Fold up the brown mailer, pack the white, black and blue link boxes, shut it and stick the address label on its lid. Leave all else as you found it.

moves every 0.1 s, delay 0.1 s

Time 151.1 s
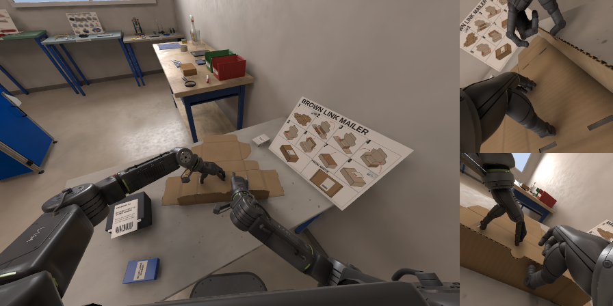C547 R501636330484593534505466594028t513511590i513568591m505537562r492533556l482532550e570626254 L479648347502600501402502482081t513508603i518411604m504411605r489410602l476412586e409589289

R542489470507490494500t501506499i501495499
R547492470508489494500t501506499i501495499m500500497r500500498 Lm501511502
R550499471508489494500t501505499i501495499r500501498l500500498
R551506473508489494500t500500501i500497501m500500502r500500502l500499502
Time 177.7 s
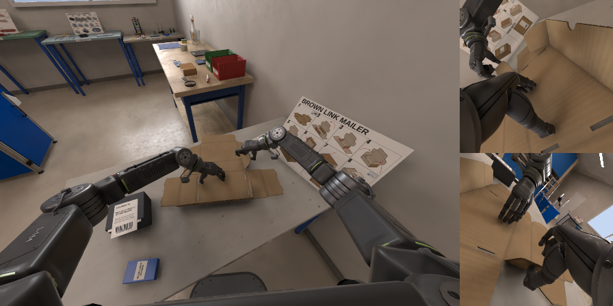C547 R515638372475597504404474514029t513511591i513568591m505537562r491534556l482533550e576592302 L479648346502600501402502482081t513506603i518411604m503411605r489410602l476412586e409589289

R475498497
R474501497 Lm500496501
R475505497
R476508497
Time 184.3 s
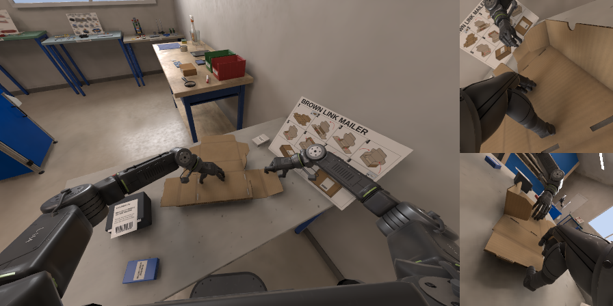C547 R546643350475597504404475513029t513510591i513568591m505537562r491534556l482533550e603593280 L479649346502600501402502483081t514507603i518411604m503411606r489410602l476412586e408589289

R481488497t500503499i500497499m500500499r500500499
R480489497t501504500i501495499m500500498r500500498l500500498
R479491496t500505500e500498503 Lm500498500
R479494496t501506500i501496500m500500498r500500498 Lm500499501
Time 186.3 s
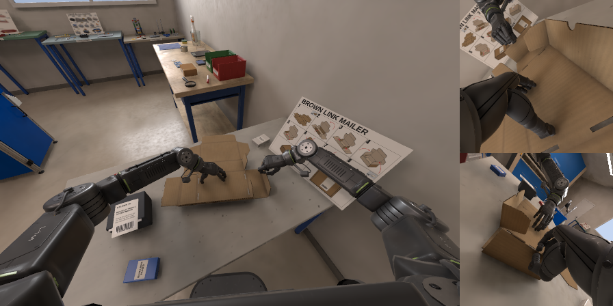C547 R537638349476597502403476505000t515532587i517548584m505537556r492535550l482534545e602593284 L480649347501600501402501483081t513507603i518411604m502406604r489410602l476412586e410589290

Rt500502500m500500502l500499501 Lm501515502
Rt500504499i500498501
Rt500505498i500496499 Lm501515503
R499507498499500499500t501505498i501496499
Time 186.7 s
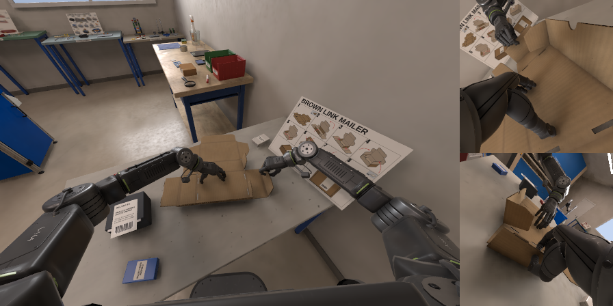C547 R538640348477597502403477505000t515530589i516548590m505537555r492534551l482533547e601593283 L479648347502600501402502483081t514509602i518411604m503407604r489410602l476412586e409589289

Rt501507498i501496499m500500503 Lm501516503
Ri501496499 Lm502517503
Rt501508497i500496499
Rt501509496i500496498 Lm502518502
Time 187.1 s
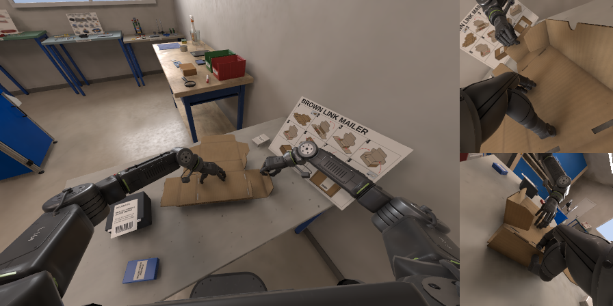C547 R539640348477597502403477505000t515531590i516544590m505538556r492534552l482533547e601593283 L479648347502600501402502483081t514508602i518411604m503408605r489410602l476412586e409589289

Rt502510495i501495497m500499502l501501499
R499500500500500500500t501511495i501494497r500500499 L499500500500500500500m501518502
Lm501518502
Rt502512494i501493496
Rt502513493i502491494 Lt499502501m500509501
Rt502514493m500500501 Lt498503500m500503501
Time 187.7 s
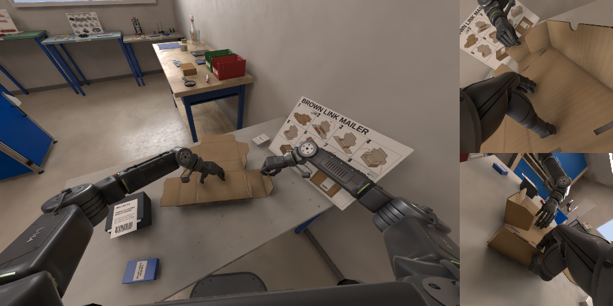C548 R539640348477597502403477505000t514532590i516544590m505537556r492534551l482534546e602593282 L480648346503600502402503483079t514507603i518411604m504421606r489410602l476412586e409589288

Rt502515492i502490493 Lm500500501
Lt499501500m500498501
R498504499t503515491i503488492m500499500r500501499l500500499 L498506498499500502500m499496501
R498508498499501500500 L497510498498500504500m499494500
R498509498t503517490i503487491m500500499 L497511497m499492500
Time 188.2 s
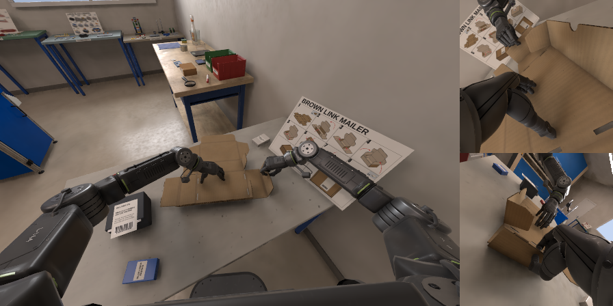C548 R539640348477597502403477505000t514532590i516544591m505537556r492535551l482534546e602593282 L479648346503600502402503483081t512511603i518411604m504421606r489410602l476412586e409589289

R498509498 L498511498m499491500
Rt503518489i503486490 Lm499491501
Lm499490501
Lm499489501
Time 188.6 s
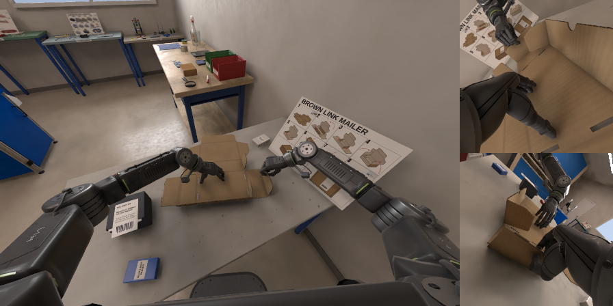C547 R539640348477597502403477505000t514532590i516544591m505538555r492535550l482534545e601593283 L479648347502600501402502482081t512510603i518411604m503418605r489410602l476412586e409589289

Rt504519488i503485489m500499500r500500499 Lm499487501
R499507499499499499500 Lm499486500
R498505498499495499500t504520487i503484488l500501499 Lt500501500m499485500
R496501498499493498500 Lm499484499
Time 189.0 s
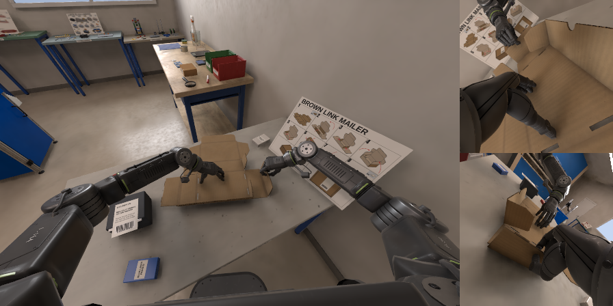C547 R539640348478598502403478505000t513532590i516544591m505538555r492535549l482534545e602593284 L479648347502600501402502482081t512510603i518411604m504417605r489410602l476412586e409589290

R495496498499494497500t505521486i504483486m500499499r500500499 Lm499483499
R492490498499497496500 Lm498481498
R489483498500499495500t505522484i504482484
R486479497500500494500 Lm498480498
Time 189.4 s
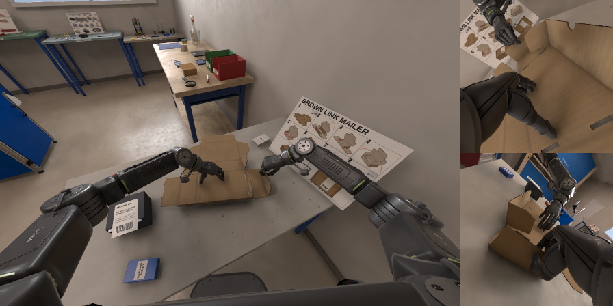C547 R537639347482598500402482499000t513533590i516544591m505537554r492535548l482535544e600592285 L479648347502600501402503482081t513511603i518411604m504414605r489410602l476412586e409589289

R482477497500500493500t506522483i505481482r499501499l500500499 Lm498485498
R479477497500500492500 Lm499496499
R475478496500500492500t506523482i505480481m500500499 Lt501497501m499503501
R472480496500500493500 Lt501496501m500506501
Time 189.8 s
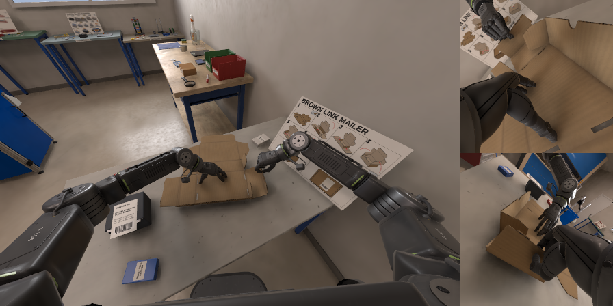C548 R532632346490600500400490499000t513533590i516545592m505537554r491536548l482535543e600589287 L479649346501600500402501482081t512514602i518411604m502396603r489410602l476412586e409589289

R470484496500500493500t506524482i506479480r500500499 L499507498t501496502m500508502
R468487496500499493500 Lt501495502m501510503
R467490496500499493500e482494519 Lt501494502m501512503
R468493496500500493500i506478478e483490520 Lm501514503
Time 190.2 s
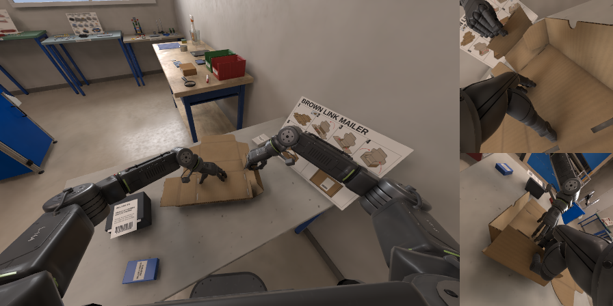C547 R523626345499600500400499499000t513533589i516545593m505537553r491536548l482535543e596587292 L479649346501600500402501483081t512513602i518411604m502398603r489410602l476412586e409589289

R470497496500500494500e484489519 Lt501494502m501516503
R474499496500500495500e485492515 Lt501493502m501517503
R480501497499500497500 Lm501519503
R490501498t506523484i506477476 Lt502492503m501519504
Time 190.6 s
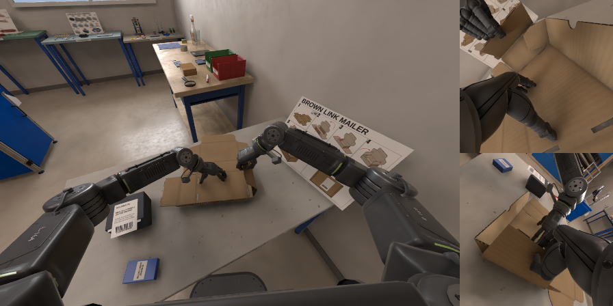C547 R514625344507600501400507499000t513533589i516546593m505537553r491536548l482535543e591584298 L479649346501600501402501483081t512513602i518411604m503402603r489410602l476412586e410589289

R507500500499500502500 Lm501520504
R522499502499500505500t504515492i504483487 Lt501492503m501521504
R533500503499500508500t501503499i501496498 Lm501522504
R538503504499499509500t500499500i500501500 Lt501491503m501523504
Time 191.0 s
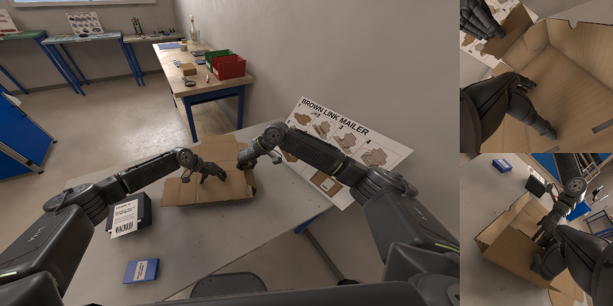C548 R516625344505600501400505499000t513533589i515546593m505537553r491536547l482535543e591584298 L479649346501600501402501483081t513512603i518411604m503404603r489410602l476412586e410589289

R538507504500500510500t500498500r500500501 Lm501523504
R534509504500500508500t500500499i500499500 Lm501524503
R525508503500500506500t500500499i500501500 Lt501492502m501525503
R517503503500500504500t500497500i499504500 Lm501525503
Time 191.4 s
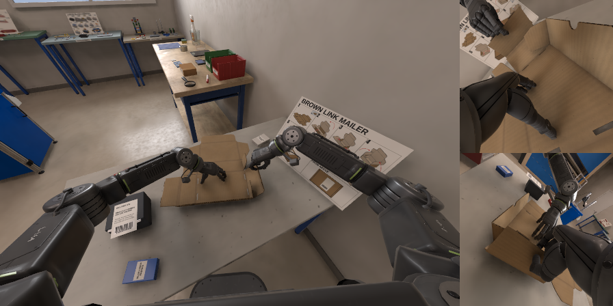C547 R527627346495600500400495499000t512532589i516547593m505537553r491536548l482535543e599585292 L479649346502600501402502483081t513510603i518411604m503406604r489410602l476412586e409589289

R509494502t500490501i498511499m500499504r500500501l500499503 Lm501526503
R505484501t501496501i499504499 Lm501526502
R501475500t501492501i499506499m500500505r500497503 Lm501527502
R499473500t501493501i500505499m500500505r500498503l500500502
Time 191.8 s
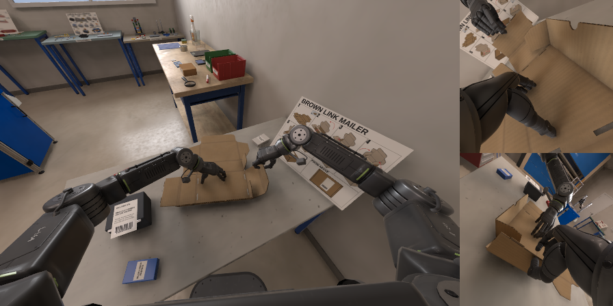C547 R532625347491600500400492499007t513526590i514554593m505536556r491536549l481534546e601584290 L479649346502600501402502483081t513509604i518411604m503408604r489410602l476412586e409589289

R498481500t501495500m500500505r500499503l500500502 Lm501527502
Rt501498500r500500502
Rr500500502l501500501
Rl501500501 Lm501527501
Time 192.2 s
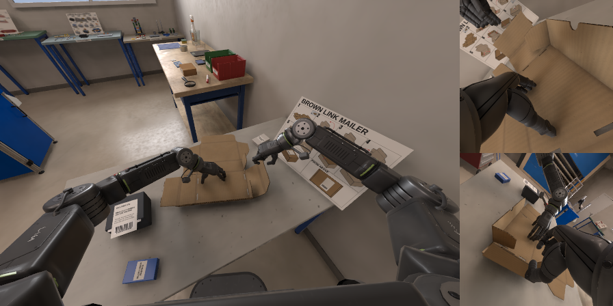C547 R531619347492600500400492499015t514520590i514559592m505536562r491534552l481534548e602582290 L480649347502600501402502483081t513508604i518411604m503409605r489410602l476412586e409589289

Rr500500502
Rl500500501
Rr500500502
Lt500495501
R497500500
Lm501525502
Lt500496501
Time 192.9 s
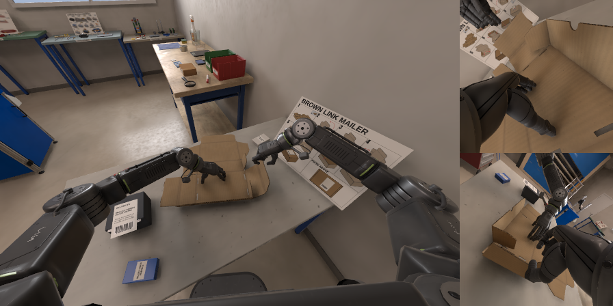C547 R531619347492600500400492499015t514520590i514559592m505536562r491534555l482534549e601582290 L480648347502600501402502483081t513508604i518411604m503411605r489410602l476412586e409589289

Lm501524502
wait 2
Lm501523502
Lt500497500
hold
Lt500498500
Rt500497505i499505506m500500506r500500502l501499501 Lm501522501
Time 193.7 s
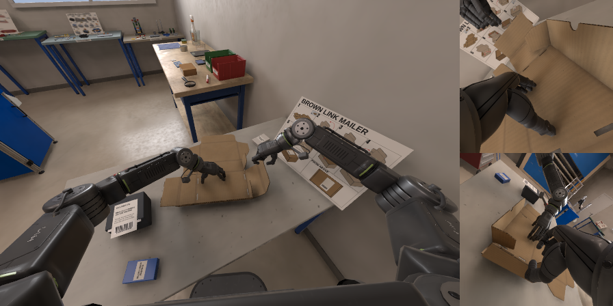C547 R531619347492600500400492499015t514520590i514559592m505536562r491534555l482534549e601582291 L480648347502600501402503483081t513507604i518411604m504411606r489410602l476412586e409589289

Rt500488512i500515512m499505522r500497513l501497507 Lt500499500
Rt501476513i502525512m498526538r498512537l501502526
R499499500t500474508i503521506m499547536r496544545l497525540
Rt499482502i502512501m501543522r498558531l492548532
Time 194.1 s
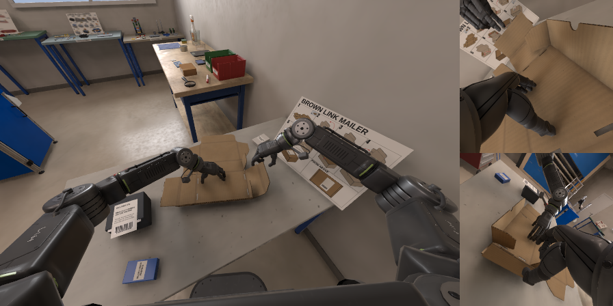C547 R531619347492600500400492499037t514509602i515576604m504540584r492531571l484531558e601582291 L480648347502600501402503483081t513507603i518411604m504412606r489410602l476412586e409589289

Rt498492499i502505499m499528505l492548513 Lm501521502
Rt498496499m499514499r501518499
Rm499508499r501506499l501514494
Rl502508496 Lm500520501
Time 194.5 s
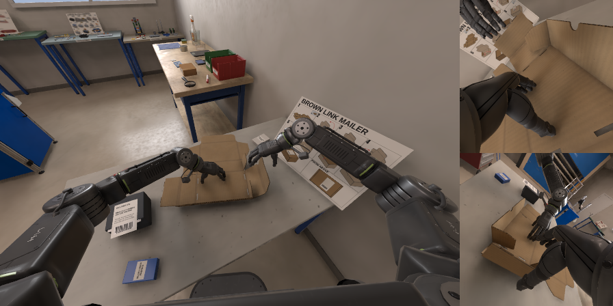C547 R531619347492600500400492499081t513490603i518586605m504587605r489587603l475582589e601582291 L480648347502600501402503482081t513508603i518411604m504412606r489410602l476412586e409589289

hold
hold
Lm501519502
R494499499 L495508498
R474494496499504498500 L495500498
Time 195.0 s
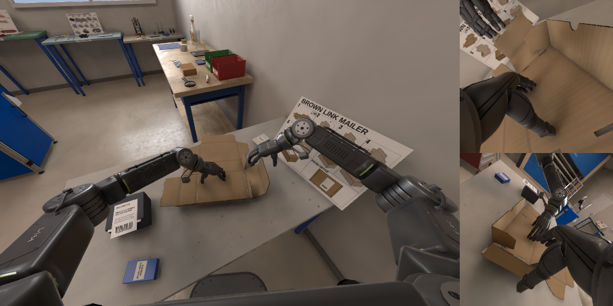C547 R531619347492600500400492499081t512489603i518585605m503590605r490589602l477588586e601582291 L480648347502600501402502483081t513508603i518411604m503412605r489410602l476412586e409589289

R451492492499508497500e484499516 L494489497498498503500
R437506490499511496500 L483470495500490500500t500501500m501517501
R436526490500513496500 L471451492502481496500t500503500m500506500
R441545490500513496500 L458440486504473492500t500504500m499487499
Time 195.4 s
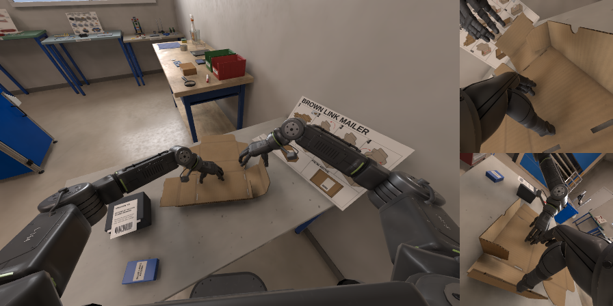C548 R522617345494600500400494504081t512489603i518585605m503590605r490589602l477588586e597582294 L479647346501600500402501481075t513507603i518411604m504426607r489410602l476412586e407588288

R447556490501512497500 L451442479505469489500m499482499
R457565492501510497500 L445455471505468488500t500501500m499485498
R469568495501508498500 L443469466504470489500m500492498
R482554497 L458483472503479492500m500497499
